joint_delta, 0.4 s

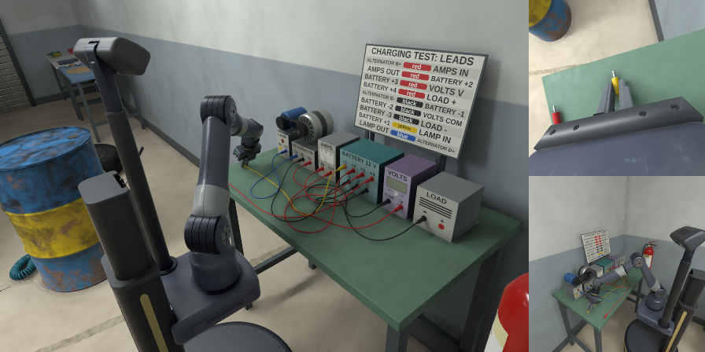R joints -41 41 75 31 48 -69, 443 442 15, -1 50 -87, 100 2 1, 11. Torso joints 398. Base. Camera -215 -815 723, 45 75 -48, 82 -56 -10

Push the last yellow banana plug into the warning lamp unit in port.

R491463499460502602489 B500500500
